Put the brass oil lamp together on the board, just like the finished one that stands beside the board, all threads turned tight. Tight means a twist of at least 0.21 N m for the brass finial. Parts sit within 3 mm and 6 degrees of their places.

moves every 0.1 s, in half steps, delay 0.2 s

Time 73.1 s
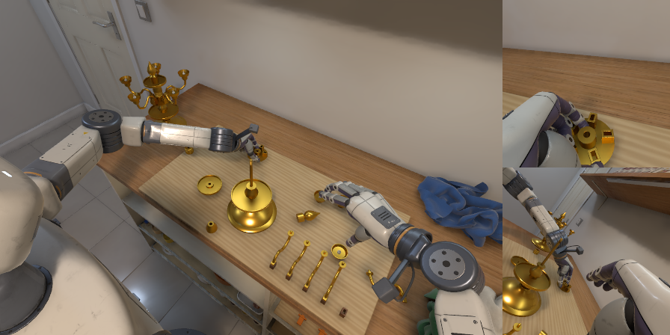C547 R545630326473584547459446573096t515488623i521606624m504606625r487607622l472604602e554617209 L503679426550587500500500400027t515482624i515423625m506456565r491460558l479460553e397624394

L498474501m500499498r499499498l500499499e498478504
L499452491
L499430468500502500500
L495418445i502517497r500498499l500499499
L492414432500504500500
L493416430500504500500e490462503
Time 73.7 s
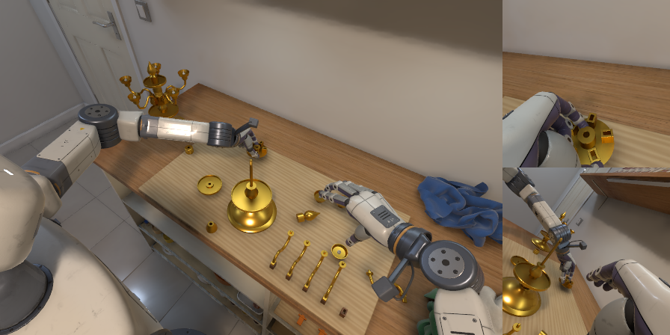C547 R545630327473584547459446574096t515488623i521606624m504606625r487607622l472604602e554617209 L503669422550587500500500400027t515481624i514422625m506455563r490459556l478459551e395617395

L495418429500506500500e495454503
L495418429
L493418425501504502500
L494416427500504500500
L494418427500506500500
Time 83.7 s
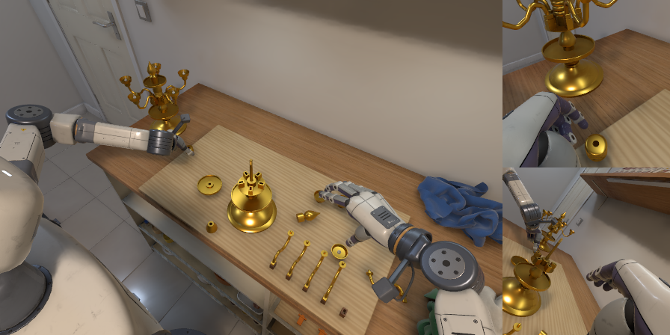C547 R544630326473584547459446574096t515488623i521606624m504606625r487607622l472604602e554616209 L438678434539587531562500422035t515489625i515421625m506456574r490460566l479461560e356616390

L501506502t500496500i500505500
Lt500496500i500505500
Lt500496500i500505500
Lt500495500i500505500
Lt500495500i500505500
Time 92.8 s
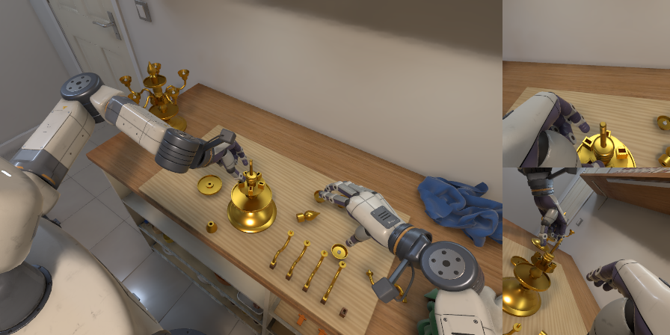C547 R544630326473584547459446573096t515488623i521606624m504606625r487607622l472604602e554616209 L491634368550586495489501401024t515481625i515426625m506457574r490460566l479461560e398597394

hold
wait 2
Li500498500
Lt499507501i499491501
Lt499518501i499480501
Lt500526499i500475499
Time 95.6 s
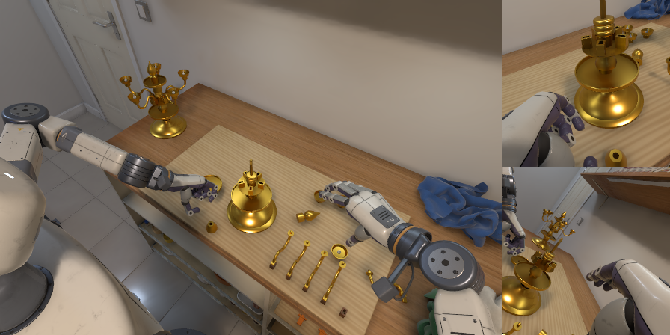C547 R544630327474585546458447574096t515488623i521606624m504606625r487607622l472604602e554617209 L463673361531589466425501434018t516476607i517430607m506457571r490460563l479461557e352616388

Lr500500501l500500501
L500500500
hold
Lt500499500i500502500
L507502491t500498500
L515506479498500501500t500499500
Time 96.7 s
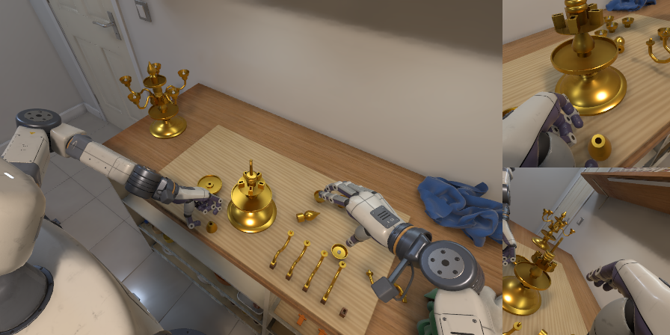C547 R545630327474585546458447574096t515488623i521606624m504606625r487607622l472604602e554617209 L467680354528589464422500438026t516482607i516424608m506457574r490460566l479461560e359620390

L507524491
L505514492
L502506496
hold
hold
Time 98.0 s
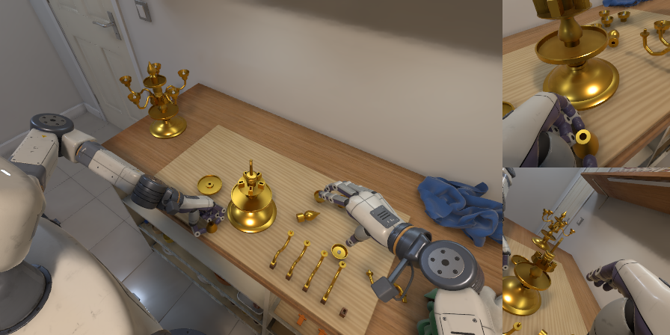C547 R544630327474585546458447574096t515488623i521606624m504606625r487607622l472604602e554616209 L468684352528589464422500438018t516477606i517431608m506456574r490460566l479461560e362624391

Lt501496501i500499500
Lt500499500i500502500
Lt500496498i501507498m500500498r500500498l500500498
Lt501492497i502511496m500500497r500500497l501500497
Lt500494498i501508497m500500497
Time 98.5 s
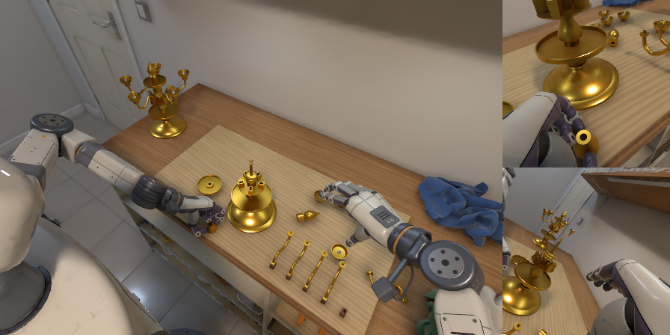C547 R545630326474585546458447574096t515488623i521606624m504606625r487607622l472604602e554616209 L468684352528589464422500438016t517476607i517433608m506457573r490460565l479461559e362624391

Lt500495498i501507497m500500497r500500497l501499497
Lt500496498i501506497m500500497r500500497
Li501506498m500500497r500500497l500500498
Lm500500497r500500497l500500498
Lm500500497l500500498
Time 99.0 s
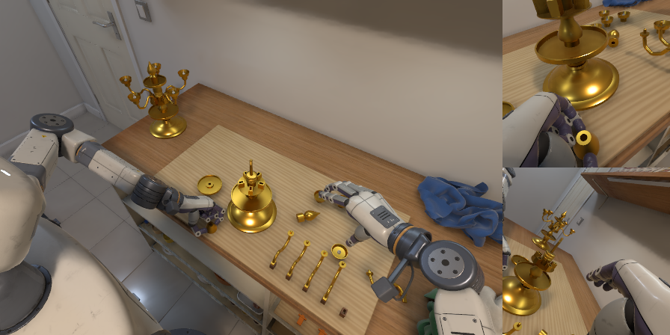C547 R544630326474585546458447574096t515488623i521606624m504606625r487607622l472604602e554616209 L468684352528589464422500438016t517475607i517433608m506456569r491460561l479460555e362624391

Lm500500497r500499497l500499498
hold
Lm500499498r499499498l500499498
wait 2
L501480502m500499499r500498499l500499500
L503454501
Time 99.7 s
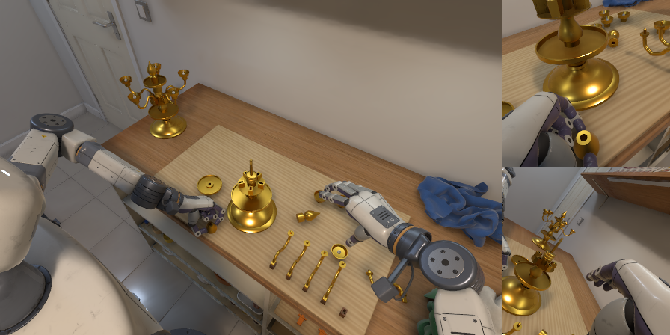C547 R544630326474585546458447574096t515488623i521606624m504606625r487607622l472604602e554616209 L468684352528589464422500438016t517475607i517433608m506455564r490459556l478459551e362624391

L509424504i501507497
L513406506i501506497e508442509
L517394509t500495498i501507497e514430508
L519394508t500494498i501508496e512432509
Re500494500 L521392508t500493497i502509496e514436503
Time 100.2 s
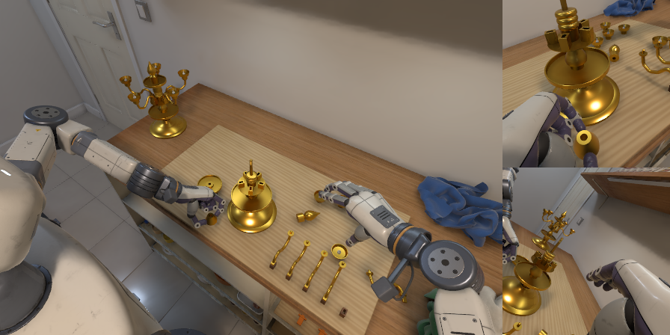C547 R544630326474585546458447574096t515488623i521606624m504606625r487607622l472604602e554616209 L470668353529589464422500437017t517475607i517433608m506455563r490457556l478458551e363613392

L520392509t500492496i502510495e510438501
L520392509t500490496i502511495e511438498
L520392509i502512495
L526392512
L531402517t501490496
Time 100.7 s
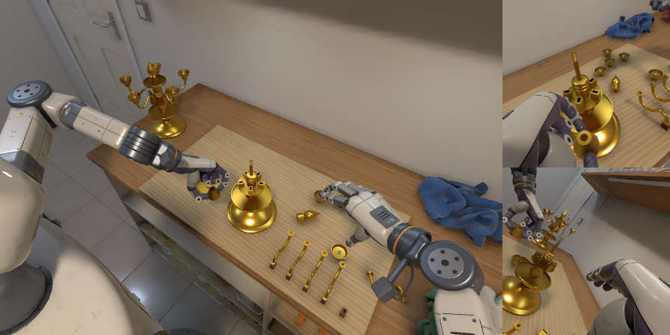C547 R544630327474585546458447574096t515488623i521606624m504606625r487607622l472604602e554616209 L475641355529589464422500437016t517475607i517433608m506455563r490457556l478458551e366597392

L552424525
L574450535e563472504
L587480541e573484505
L582500540e568494504
L557516529
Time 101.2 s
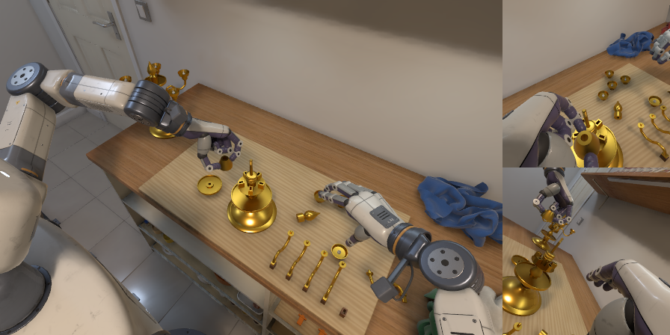C547 R544630326474585546458447574096t515488623i521606624m504606625r487607622l472604602e554616209 L488621361528589464422500438016t518475607i518433608m506455563r490457556l478458551e379589393

L532520518
L511516507
hold
hold
hold
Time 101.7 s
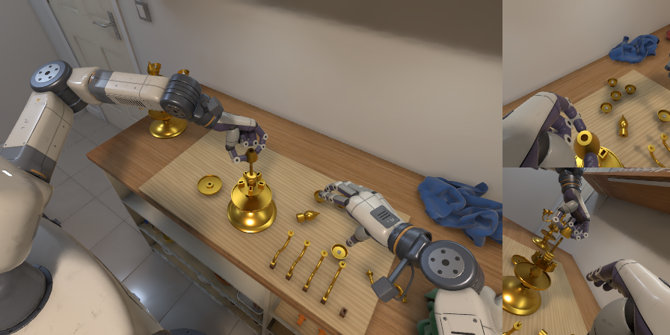C547 R544630327474585546458447574096t515488623i521606624m504606625r487607622l472604602e554616209 L499624367528589464422500438016t518475607i518433608m506455563r490457556l478458551e386590394

L498502501
L499502503501500502500
L499506503502500503500
L501508502
L500510500
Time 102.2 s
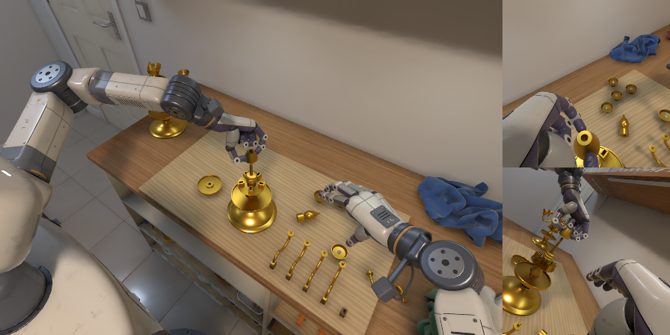C547 R544630327474585546458447574096t515488623i521606624m504606625r487607622l472604602e554616209 L499625367527589465422499438016t518475607i518433608m506455563r490457556l478458551e386590394

L500510500
L498512501
L498512501
L500510500
hold
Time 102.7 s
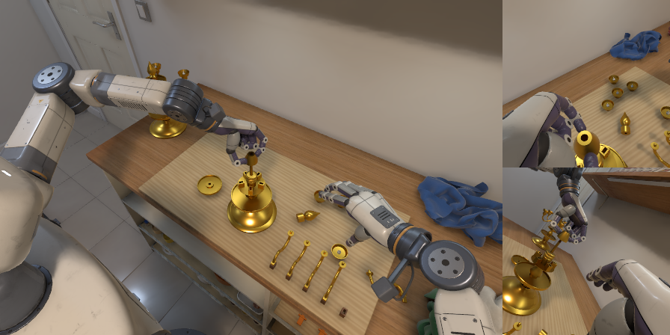C547 R544630327474585546458447574096t515488623i521606624m504606625r487607622l472604602e554616209 L498628367527590465422499438016t518475607i518433608m506455563r490457556l478458551e386591394

hold
hold
L500516500
L500536500
L498548501
L498548501
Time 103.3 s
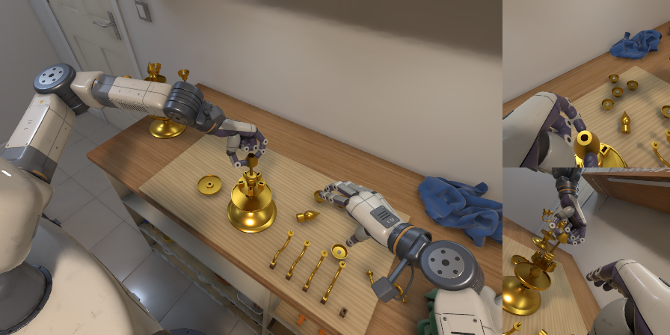C547 R544630326474585546458447574096t515488623i521606624m504606625r487607622l472604602e554616209 L499632367527590465422499438016t518475607i518433608m506455563r490457556l478458551e387594394

L500536500
L500524500
hold
hold
L500500500
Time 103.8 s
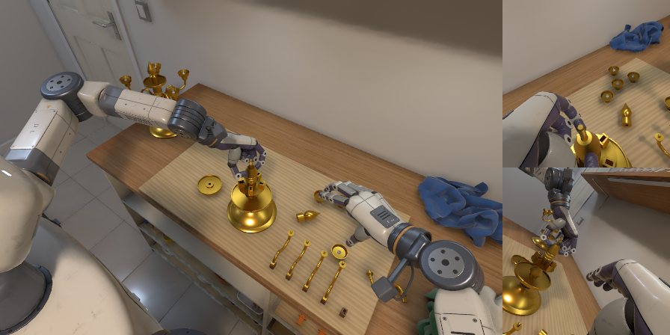C547 R545630327474585546458447574096t515488623i521606624m504606625r487607622l472604602e554616209 L499640367527590465422499438016t518475607i518433608m506455563r490457556l478458551e387598395

hold
hold
Lt500495498i501506497
Lt500501500i500501500
Lt500502500i500498500
Lt499505500i499495500
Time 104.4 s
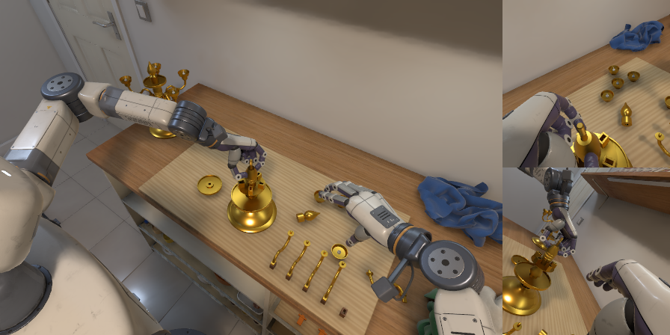C547 R545630327474585546458447574096t515488623i521606624m504606625r487607622l472604602e554616209 L499640367527590465422499438017t518476607i518433608m506455563r490457556l478458551e387598395

Lt499506500i499492500m500501503r500501502l500501501
Lt499503499m500501506r500503503l500500503
Lm500500506r500502506l500501504
Li500500499m500500506r500501504
Lm500501505l501503504
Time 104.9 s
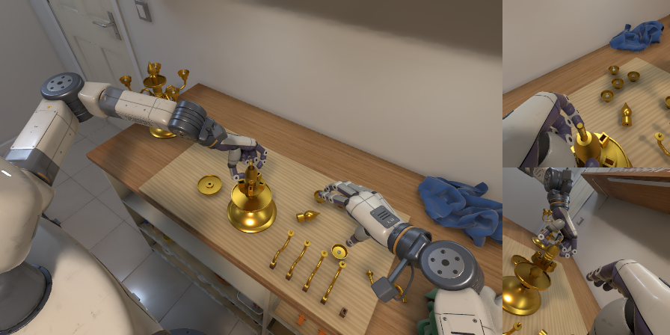C547 R544630326474585546458447574096t515488623i521606624m504606625r487607622l472604602e554616209 L499640367527590465422499438026t517481607i517425608m506456568r490460559l478459554e387598395

Lm500501504r500500502l501502503
Ll501501503
Lr500500502
Lr500500502
Lr500500502l500500501
Ri499500500m500493500r500499500 Lr500500502
Ri497500500m500467494r500480501l501492504
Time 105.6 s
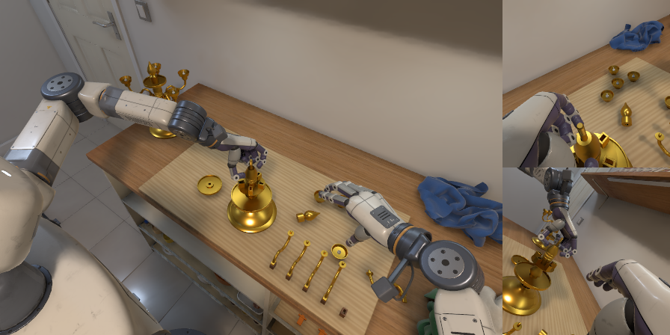C547 R545630326474585546458447574096t515488623i521606624m504606625r487607622l472604602e554616209 L499640367527590465422499438025t517481606i517426607m506456574r490460565l479461559e387598395

Ri495500500m501445473r501448487l503463506
Rm502451457r502439457l507440486
Ri497500500m502475462r502461448l506449460
Rm501493480r502489463l507477456
Rm500498493r501499489l501496476
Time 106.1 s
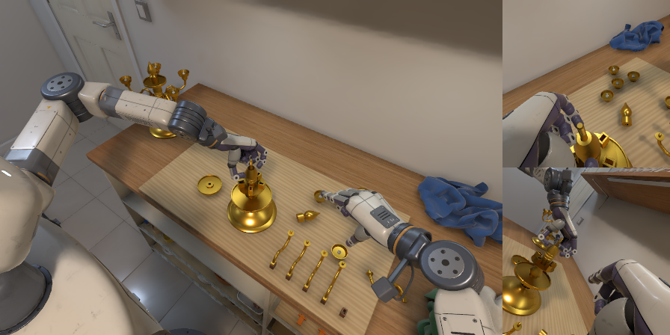C547 R544630326474585546458447574072t515488623i516604624m506545584r489540581l479542587e554616209 L499640367527590465422499438025t517481606i517426607m506456574r490460566l479461560e387598395

Rm500500495r500500498l500500492
R500502500t500505501i500491501r500500497l500501495 L498496501
R505508497498506501500t500512501i500484500 L492480510498500501500e489482497
R512516493494514501500t500514501i500485496 L482460520
R520526486489522502500t500512497i500486486 L461446533504506500500
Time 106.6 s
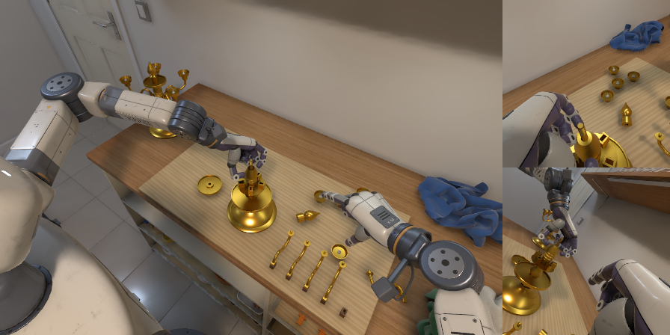C547 R545631326474585546459447574060t515494624i515595625m506544574r490540566l479539560e554616209 L498639368527590465422499438025t517481606i517426607m506456574r490460566l479461560e386597395

R525532483487528501500t500510491i501488484 L441442538510514497500
R526536482485534502500t500512483i501490489 L422446542516522495500
R527538484485534502500t501510486i502490496 L410454540519528493500
R529540483483534503500t501511491i502490499 L405460540521532492500
R529540483482534501500t501510497i501495500 L404462539521532492500
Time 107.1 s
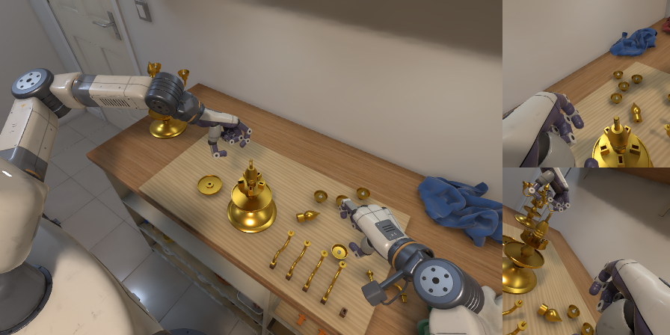C547 R551639322483589542481456588029t516515609i516573608m506544574r490540566l479539560e551612202 L482626377525592470414507449025t517481606i517426607m506456574r490460566l479461560e367595392

R531540482484534500500t501512499i500495500 L407462539522532494500e409514468
R531540482485534502500t500502499i500496498m500500499r500500499l500500499 L406460538522532494500e416510464
R531540482485534502500t500498500i500497500m500499500r499500500l500499500 L406460538522532494500
R529538483485534502500t500500501l500500501 L404462539521532492500
R530538484485534502500t500503500m500500501r500500501 L405464540521534492500
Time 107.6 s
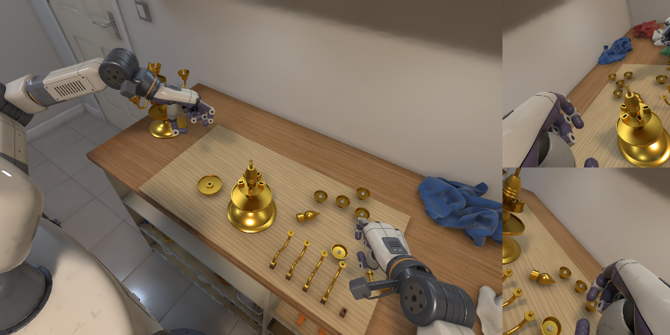C547 R560650317493594532509469595015t517525606i518565607m506544574r490540565l479539559e549610198 L458616387525595481405520477025t517481606i517426607m506456574r490460566l479461560e344599384

R530540484483534503500t500505500 L407464539521532492500
R530540484482534501500t500506498i501494498m500501499r500500499l500500499 L410464537522530494500
R529540483482534501500t501511495i502488494m500500497r500500497l501500497 L418468535520528495500
R529538483485534502500t501500500i500501500m500500501r500501500l500500499 L437474526514522496500
R532538483485534502500m500500501r500500501l500500501 L457482518510516497500
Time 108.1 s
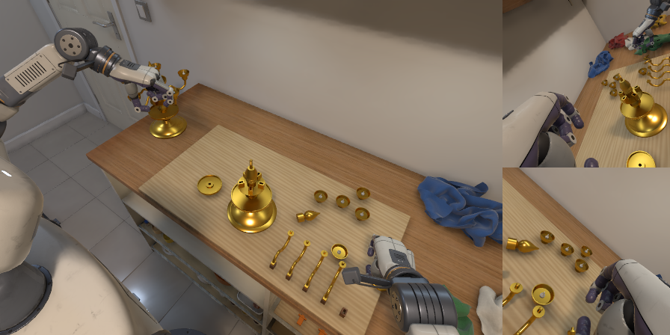C547 R567660313498598519538483591003t517533604i519559605m506544573r490540565l479539559e549611199 L435606397528596493405529508025t517481606i517426607m506456574r490460566l479461560e332603376

R533540485485536502500t500495503 L478492511
R532540483484534500500
R530538484485532502500
R527534486485530502500
R520526490489522502500
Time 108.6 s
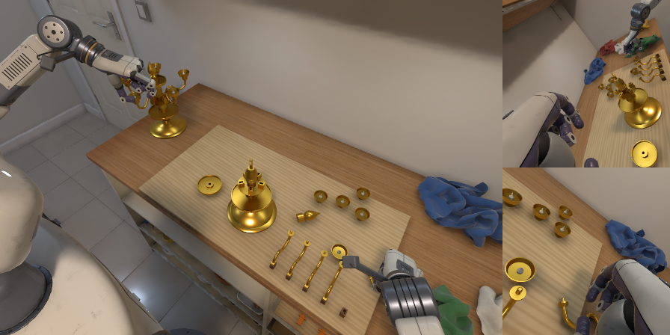C547 R576670308500600507563495577009t518530607i518564607m506544574r490540566l478539560e551615203 L429604400529595495406530516025t517481606i517426607m506456574r490460566l479461560e330604374

R514518492493516500500
R509510495496508500500
hold
R500500500
hold
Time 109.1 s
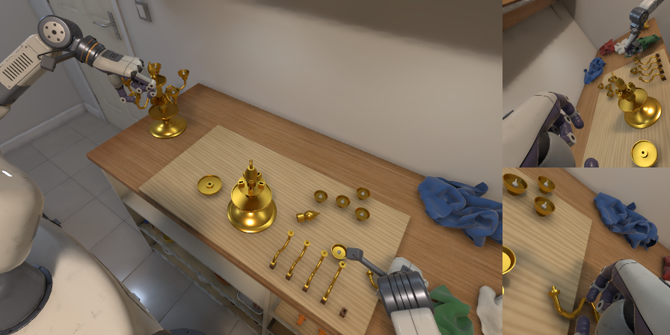C547 R579674306500600501572500569009t518530607i518564607m506544574r490540566l478539560e553617206 L429604400529595495406530516025t517481606i517426607m506456574r490460566l479461560e330604374

hold
R492514507
R487528513
R485540514
R492540510
R498534504
R498528501
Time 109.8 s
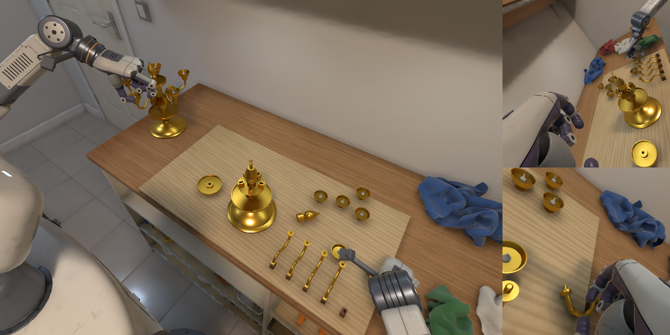C547 R576682308500600500572500569009t518530607i518564607m506544574r490540566l478539560e553620208 L429604400529596495406530516025t517481606i517426607m506456574r490460566l479461560e330604374

hold
R500506500
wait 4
R500502500
hold
R500504500
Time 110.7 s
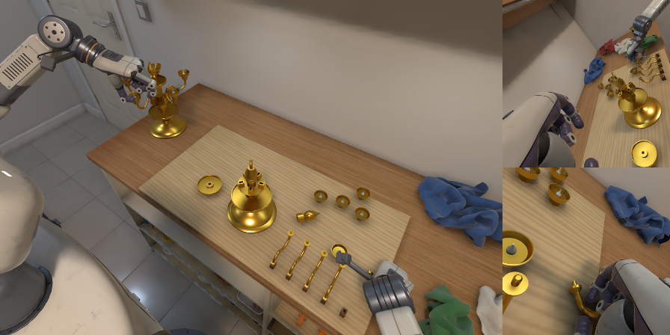C547 R576685308500600501572500569009t518530607i518564607m506544574r490540566l478539560e553621209 L429604400529595495406530516025t517481606i517426607m506456574r490460566l479461560e330604374

hold
hold
R500500500
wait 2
Rt499505500i500495501
hold
Rt500504500i501495500
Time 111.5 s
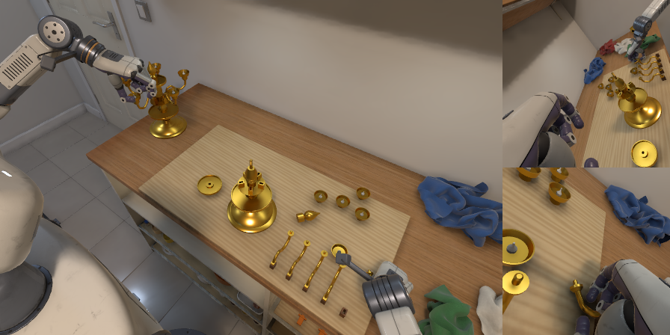C547 R576685308500600501572500569009t518530607i518564608m506544574r490540566l478539560e553622209 L429604400529595495406530516025t517481606i517426607m506456574r490460566l479461560e330604374

Ri501494500
Rt501501500i501494500
Rt500502500i500497500
Rt500499499i500499499
Rt500501498i500496497l501500499
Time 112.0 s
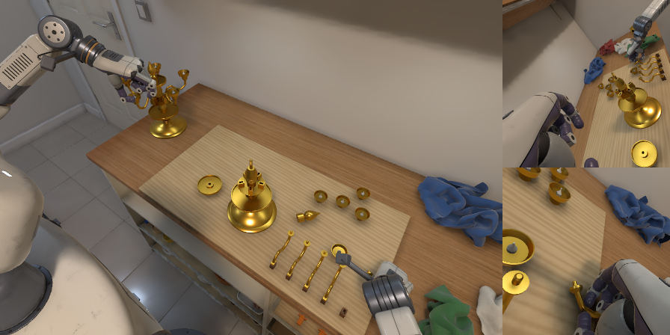C547 R576685308500600501572500569000t518535607i519555609m506543574r490540566l478539560e553622209 L429604400529595495406530516025t517481606i517426607m506456574r490460566l479461560e330604374

Rt500504497i501493496m500500497r500500497l501500497
Rt501507497i502492496
Ri501494497m500500497r500500497l501500497
Rt501508497i501493497m500500497r500500497l501500497
Rm500500497
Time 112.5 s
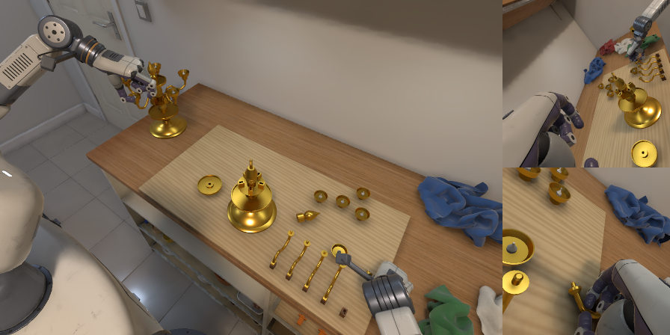C547 R576685308500600500572500569000t518535606i520553607m506543571r490540563l479539557e553622209 L429604400529595495406530516025t517481606i517426607m506456574r490460566l479461560e330604374

Rm500500497r500500497l500500498
Rt501508496m500500497r500501497l500500498
hold
Rm500500497r500501498l500501498
hold
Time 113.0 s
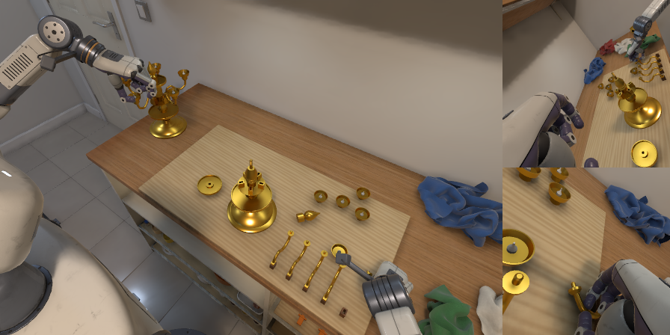C547 R576685308500600501572500569000t517535606i519553608m506544566r490540559l479539553e553622209 L429604400529595495406530516025t517481606i517426607m506456574r490460566l479461560e330604374

hold
R500478500m500501499r499501499l500501499
R498454501
R494442513502494499500
R487446529503486498500i502492495m500501499r500502499l500501500
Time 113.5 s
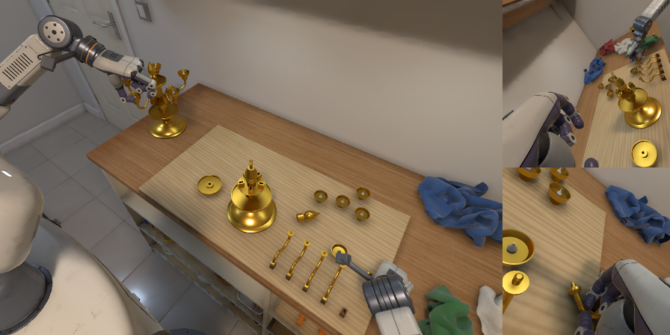C547 R576683308500600501572500569000t517536606i519553608m507544563r490541557l478541551e553620208 L429604400529596495406530516025t517481606i517426607m506456574r490460566l479461560e330604374

R479464550503474498500
R473482568505466497500
R471494576504460495500
R469494577506460494500e515516552
R467494578507460496500t502506498e513516553
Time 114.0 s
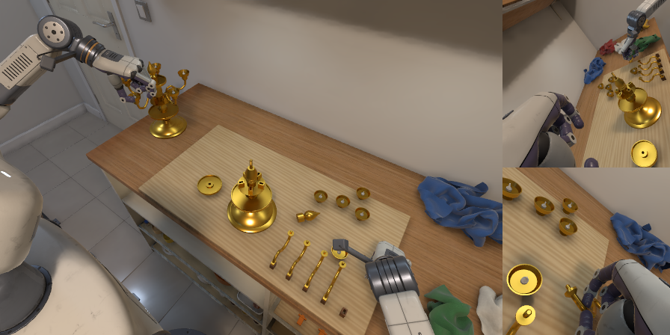C547 R572673319501600504558496582000t517537605i521553609m507545562r490543556l478542551e556624216 L429604400529596495406530516025t517481606i517426607m506456574r490460566l479461560e330604374

R468494575507460496500
R468498575507460496500
R469498577508462498500 L500500500
R469500577508460498500
R470500574508460498500
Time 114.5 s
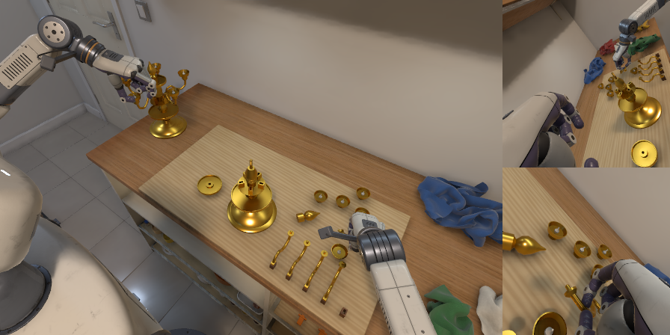C547 R564672339503600509525490596000t517537605i521553609m507545562r490543556l478542551e558629230 L429604400529596495406530516025t517481606i517426607m506456574r490460566l479461560e330603374

R470502574507460500500
R469502577507462500500t502506498i499491493
R469504577509462499500
R469504577509460499500
R471504576507460500500
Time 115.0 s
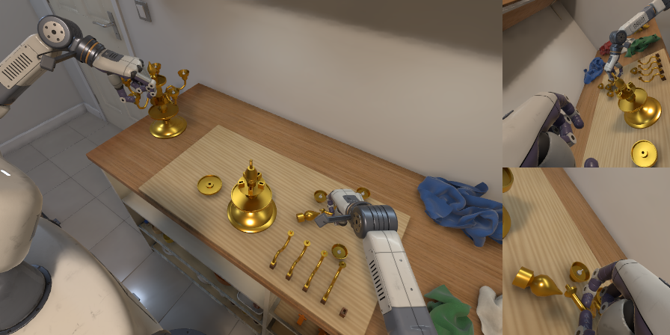C547 R556672359499599516491484598000t518536605i525552608m507545562r490543556l478542551e558634248 L429604400529596495406530516025t517481606i517426607m506456574r490460566l479461560e330603374

R471502576509460499500
R471504576509462499500
R471504576509462499500
R471504576507460500500t503507497
R471504576507460500500
